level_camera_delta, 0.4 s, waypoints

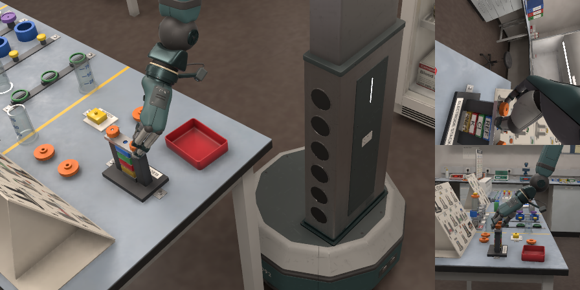R -248 843 898, -59 81 -3, 5 0 -100, 21, tips 15 21 124, 15 72 126, 7 43 71. Base. Camera 1826, -7 69 72, 99 10 0

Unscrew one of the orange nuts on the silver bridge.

R499499499495536463499t499501500i500500500m499501503 B500500500
